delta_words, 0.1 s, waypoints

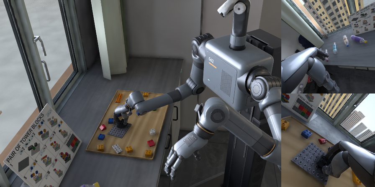R -196 1202 1423, -1 100 3, -92 -2 40, 25, tips 17 25 123, 25 67 124, 6 67 124, -14 42 57. L 90 817 732, 0 100 0, 91 0 42, 96, tips 17 13 122, 29 -106 123, 6 -107 125, -18 -107 121. Base. Camera 1240, -4 58 82, 100 7 0

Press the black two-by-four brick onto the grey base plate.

R right 1 down 14 near 1 cw 1 close 14t504534487i499482494m500482493r500499500 L left 1 away 1 B500500500
